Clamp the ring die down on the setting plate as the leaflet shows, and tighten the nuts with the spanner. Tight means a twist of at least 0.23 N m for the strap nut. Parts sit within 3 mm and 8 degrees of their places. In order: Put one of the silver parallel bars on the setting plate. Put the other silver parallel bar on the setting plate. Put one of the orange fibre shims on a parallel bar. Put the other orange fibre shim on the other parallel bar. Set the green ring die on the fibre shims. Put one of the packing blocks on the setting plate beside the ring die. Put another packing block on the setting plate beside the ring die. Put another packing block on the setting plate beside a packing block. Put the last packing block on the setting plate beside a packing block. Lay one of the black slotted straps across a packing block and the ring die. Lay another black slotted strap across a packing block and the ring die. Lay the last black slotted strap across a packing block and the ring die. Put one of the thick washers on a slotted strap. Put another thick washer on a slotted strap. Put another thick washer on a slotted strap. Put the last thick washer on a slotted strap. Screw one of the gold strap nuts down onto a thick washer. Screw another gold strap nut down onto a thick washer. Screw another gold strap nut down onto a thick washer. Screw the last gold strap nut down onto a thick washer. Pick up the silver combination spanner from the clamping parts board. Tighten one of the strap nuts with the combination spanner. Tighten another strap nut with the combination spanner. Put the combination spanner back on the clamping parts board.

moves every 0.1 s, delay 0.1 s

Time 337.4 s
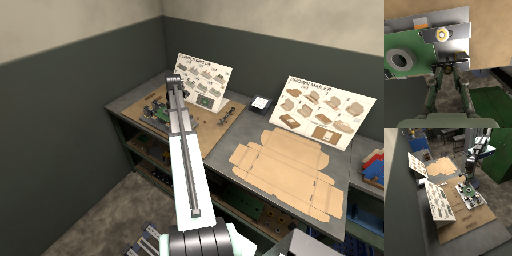C544 R477665441500600500578500437024e481611416

hold
hold
hold
R500500500500500500494
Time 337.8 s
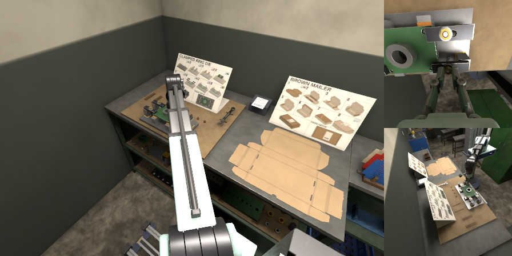C544 R477665441500600500580500441016e481611417

hold
hold
R501500500500525500500
R501500500500550500500
R501500500500569500500
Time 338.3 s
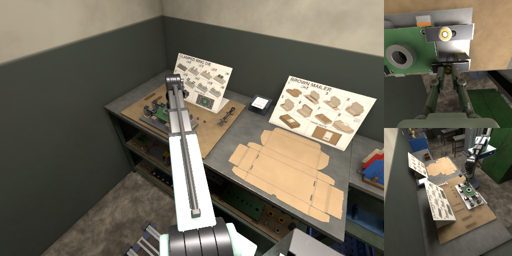C544 R477665441500600500577500436016e481611416

R501500500500575500500
R501500500500577500500
R501500500500578499500
R501500499500578499500
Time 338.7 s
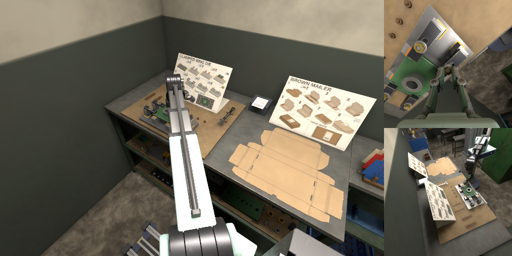C544 R477665441500600500507500400016e481611416

R501500499500578499500
R501500499500578500500
R501500499500578500500
R501500499500578500500
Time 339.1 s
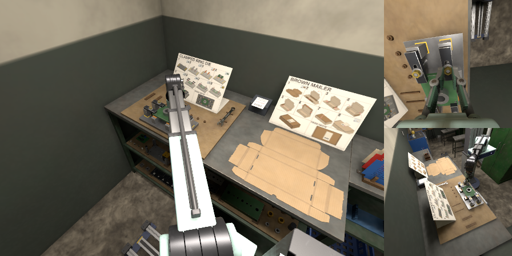C544 R477665441500600500427500432016e481611416

R500500498500578500500
R500500498500578500500
R500500498500578500500
R500500498499578500500
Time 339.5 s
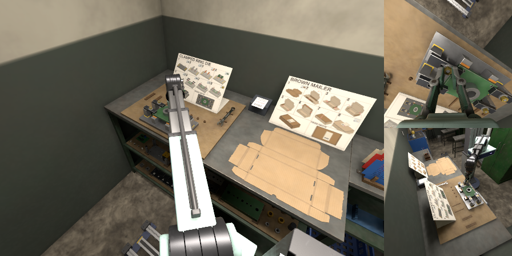C544 R477665441500600501401500515016e481611416

R500500498500578501500
R500500499500578501500
R499500499500579501500
R499500499500579500500
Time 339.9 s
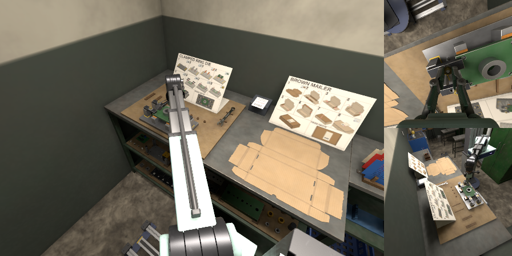C544 R477665441500600500449500586016e481611416

R499500499500578500500
R499500499500578500500
R499500499500576500500
R499500500500567500500
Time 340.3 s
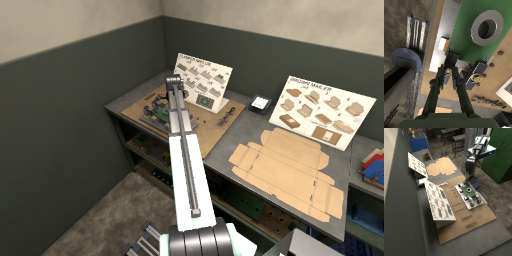C544 R477665441500600500536500593016e481611416

R499500500500555500500
R499500500500538500500
R499500500500525500510
R499500500500513500508
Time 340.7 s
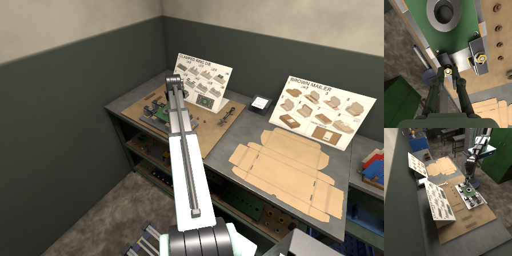C544 R477665441500600500587500550016e481611416

hold
R500500500
hold
hold
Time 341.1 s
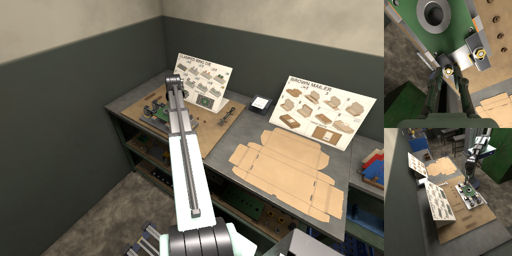C544 R477665441500600500592500540024e481611416

R500500500500475500500
R500500500500450500500
R500500500500431501500
R500500500500425501500
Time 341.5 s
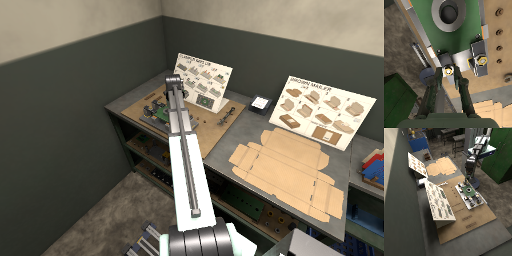C544 R477665441500600500574500567024e481611416

R501500500500423500500
R500500500500423500500
R500500500500422500500
R500500500500422500500
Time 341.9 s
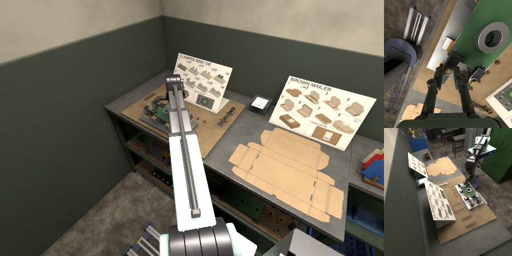C544 R477665441500600500496500600024e481611416

R500500500500422500500
R500500500500422500500
R500500500500422500500
R500500500500422500500
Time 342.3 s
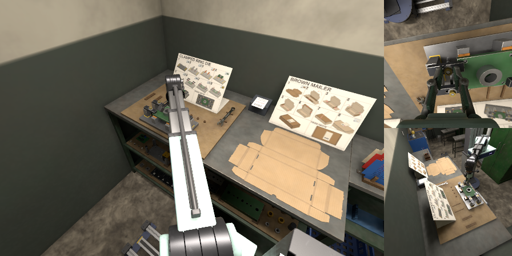C544 R477665441500600500419500559024e481611416

R500500500500423500500
R500500500500423500500
R500500500500422500500
R500500500500422500500
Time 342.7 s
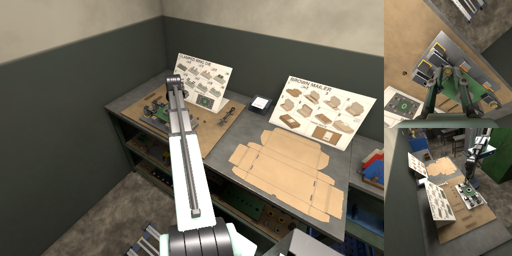C544 R477665441500600500403500474024e481611416

R500500500500422500500
R500500500500422500500
R500500500500422500500
R500500500500422500500
